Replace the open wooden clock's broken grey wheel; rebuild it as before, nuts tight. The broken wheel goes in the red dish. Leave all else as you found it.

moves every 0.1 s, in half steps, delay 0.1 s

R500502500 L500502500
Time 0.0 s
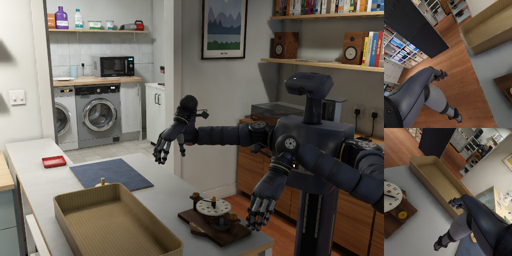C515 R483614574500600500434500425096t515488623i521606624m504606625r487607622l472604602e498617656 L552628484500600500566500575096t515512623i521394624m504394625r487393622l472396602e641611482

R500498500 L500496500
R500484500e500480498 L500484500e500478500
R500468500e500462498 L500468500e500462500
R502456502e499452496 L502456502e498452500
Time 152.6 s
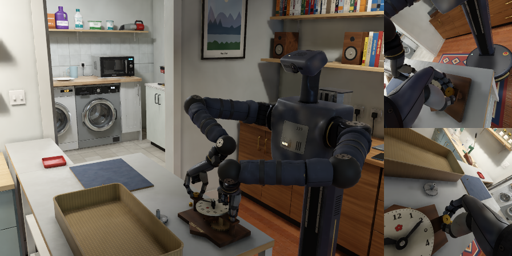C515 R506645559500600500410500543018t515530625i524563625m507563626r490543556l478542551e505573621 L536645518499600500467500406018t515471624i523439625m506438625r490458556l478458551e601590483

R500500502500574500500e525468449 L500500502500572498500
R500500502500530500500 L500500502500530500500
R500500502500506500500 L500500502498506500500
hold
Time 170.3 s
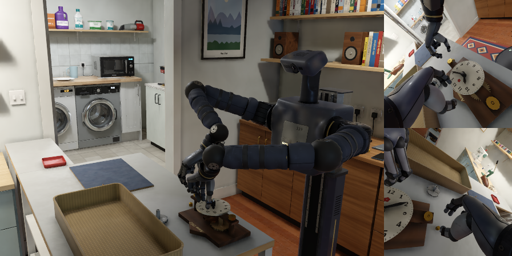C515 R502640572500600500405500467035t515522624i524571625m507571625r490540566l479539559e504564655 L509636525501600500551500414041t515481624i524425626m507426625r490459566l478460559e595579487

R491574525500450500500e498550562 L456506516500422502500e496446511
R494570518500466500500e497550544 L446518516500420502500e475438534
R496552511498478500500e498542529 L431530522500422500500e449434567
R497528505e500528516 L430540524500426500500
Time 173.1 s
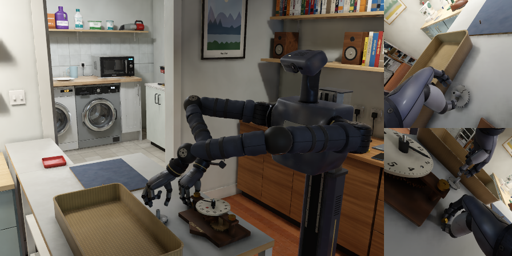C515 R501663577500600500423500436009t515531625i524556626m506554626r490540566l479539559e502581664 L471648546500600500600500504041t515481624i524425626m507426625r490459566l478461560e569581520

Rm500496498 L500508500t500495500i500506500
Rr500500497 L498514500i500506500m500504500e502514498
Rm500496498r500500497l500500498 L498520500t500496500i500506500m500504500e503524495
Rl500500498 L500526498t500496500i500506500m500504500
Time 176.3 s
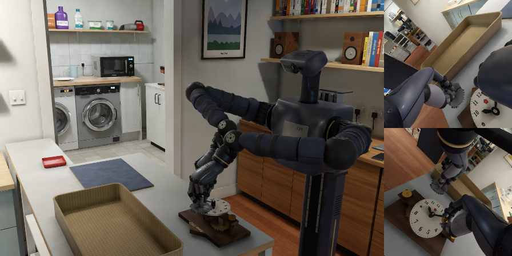C515 R519632542500600501427500431007t515533624i524556625m507553625r490543556l478542551e506561630 L514629513499600500594501535005t515466624i523449625m506443625r490458556l478458551e607577480

R513518475e504504472 L584492434502478498500
R504514491 L586492436502480498500
R502506500 L586492436500482498500e589490476
L586492434500480498500
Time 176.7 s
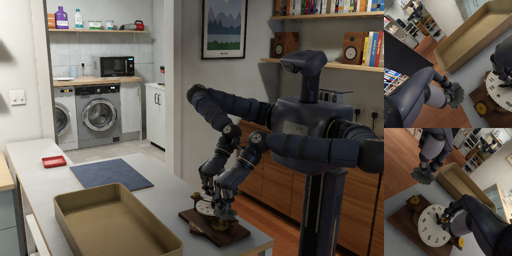C515 R521634539500600500428500431007t515533624i524556625m507553625r490543556l478542551e506563626 L533627498500600500587500549005t515466624i523449625m506443625r490458556l478458551e627576473

L586492434500480500500
L586492434500482500500t499492497i500501499
L584492434500482498500
L584492436500480498500e591504502
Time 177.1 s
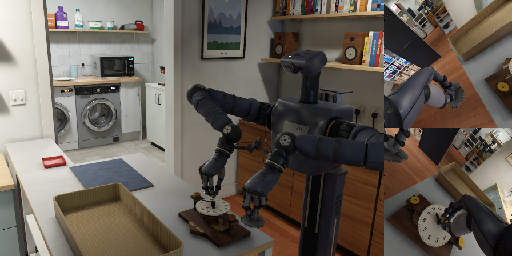C515 R521634539500600500428500431007t515533624i524556625m507553625r490543556l478542551e506563626 L552624483499600500579501562005t515465624i524449625m506442625r490458556l478458551e648578471

L584492436500480500500e588506509
L583492438500482500500e583510514
L575492442500484498500e575510516
L557494454500488498500
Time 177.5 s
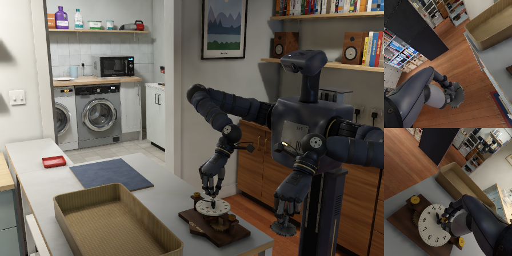C515 R521634539500600500428500431007t515533624i524556625m507553625r490543556l478542551e506563626 L570622469499600500569501572005t515465624i524449625m506442625r490458556l478458551e667581473

L538498469500492500500
L519500485500494500500
hold
L500502500500500498500
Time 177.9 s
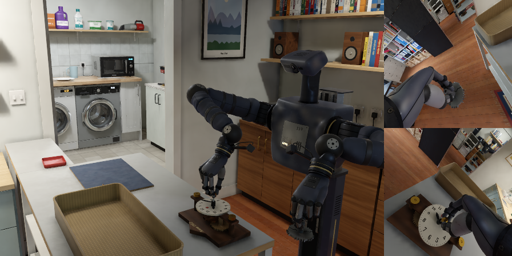C515 R521634539500600500428500431007t515533624i524556625m507553625r490543556l478542551e506562626 L575621465499600500566500575005t515465624i524449625m506442625r490458556l478458551e672582475

R500502500
hold
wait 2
R500506500
R500508500
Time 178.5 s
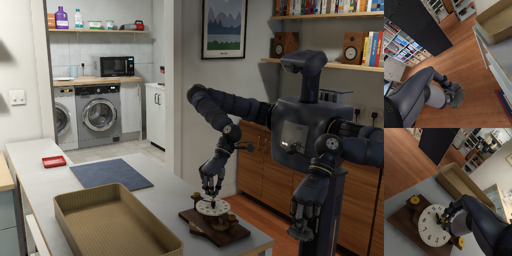C515 R521634539500600500428500431007t515533624i524556625m507553625r490543556l478542551e506563626 L575621465500600500566500575005t515465624i524449625m506442625r490458556l478458551e672582475

R498512500
R498514500
R500512500
R500512500
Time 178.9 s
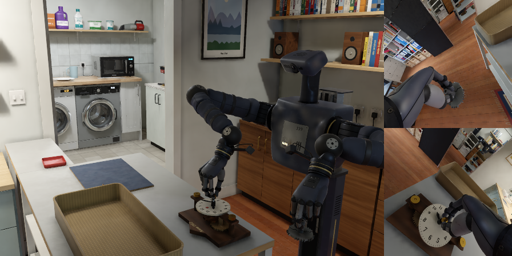C515 R521637539500600500428500431007t515533624i524556625m507553625r490543556l478542551e506564626 L575621465500600500566500575005t515465624i524449625m506442625r490458556l478458551e672582475

R500510500 Lt499493498m500507497
hold
R500504500
hold
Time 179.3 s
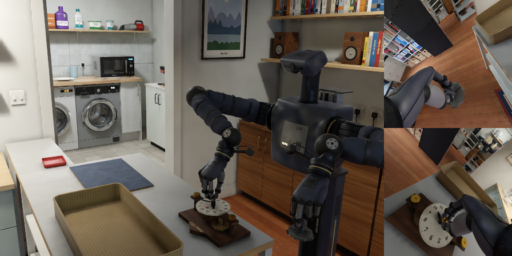C515 R521638538500600500428500431007t515533624i524556625m507553625r490543556l478542551e506565625 L575621465500600500566500575005t514466624i524449625m507442625r490458556l478458551e672582475

Rt502510498m499497499
hold
Rt502507498i499497499m500498499
Rt500502499i500499499m501499499
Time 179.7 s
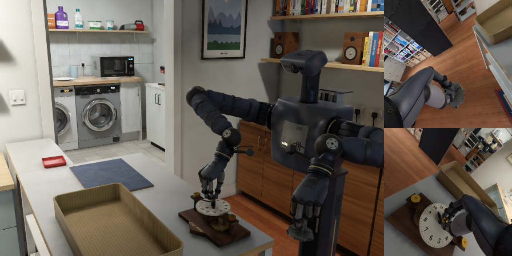C515 R521638538500600500428500431006t515533625i524556625m506553625r490543556l478542551e506565625 L575621465500600500566500575005t514466624i524449625m507442625r490458556l478458551e672582475

Rt500499500i500501500m501501500
Rt500498500i500502500m500502500
R502500500t500497500i500503500m500503500
R502494500t500496500i500503500m500504500
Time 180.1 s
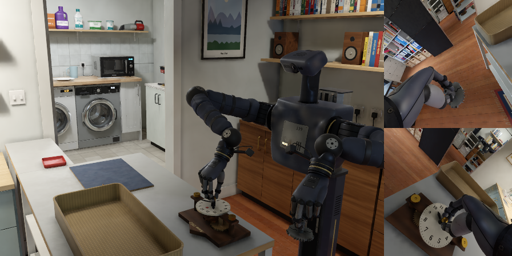C515 R521638538500600500428500431011t515531625i524558625m507555625r490543556l478542551e506565625 L575621465500600500566500575005t514466624i524449625m507442625r490458556l478458551e672582475

R502486500t500498500
R500482500t500501500i500502500m500502500
R500482500i500502500m500505500r500498504l500498504
R500490500t500502500l500499503
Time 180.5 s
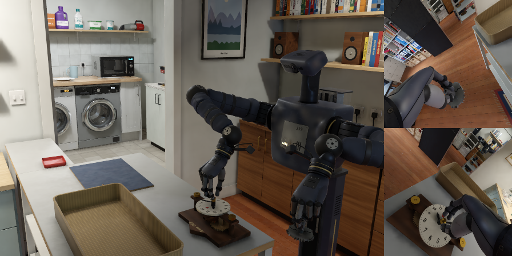C515 R521635538500600500428500431016t515529625i524561625m507559625r490543556l478542551e506563626 L575621465500600500566500575005t514466624i524449625m507442625r490458556l478458551e672582475

Rr500498507l501498505
Rr500499504l500500503
Rr500500504l500500503
Rt500505500i500496500m500495500r500500504l500499504
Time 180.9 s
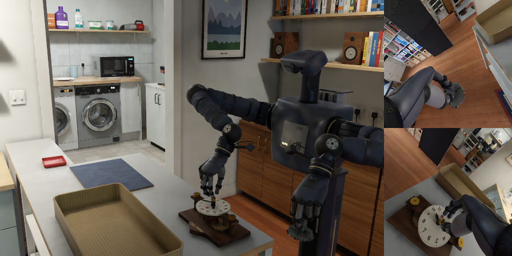C515 R521634538500600500428500431017t515530625i524562625m507563625r490541563l478540556e506563626 L575621465500600500566500575005t514466624i524449625m507442625r490458556l478458551e672582475

Rt500506500i500495500l501499503 Lt500493498i500500501
Rt500506500i500495500m500494500
Rt500506500i500495500m500494500
Rt500505500i500495500m500494500
